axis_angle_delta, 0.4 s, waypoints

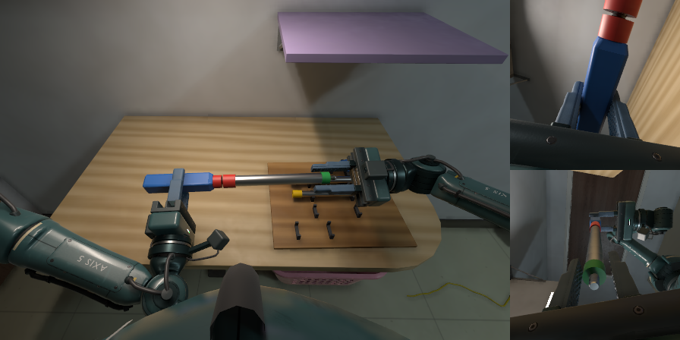R 417 -148 181, 3 100 -2, -93 2 -37, 34. L 429 127 179, 99 1 17, 17 -2 -99, 29. Base. Head -3 46. Camera 110 -4 528, 70 -4 -72, -5 -100 0

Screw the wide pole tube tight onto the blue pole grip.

right position: -0.1 0.1 0.0; rotation: -0.02 -1.00 0.02 35.5; gripper: 1.9
left position: 0.0 0.0 0.1; rotation: -0.16 0.98 -0.10 0.3; gripper: 0.0
base: 0.0 0.0 0.0
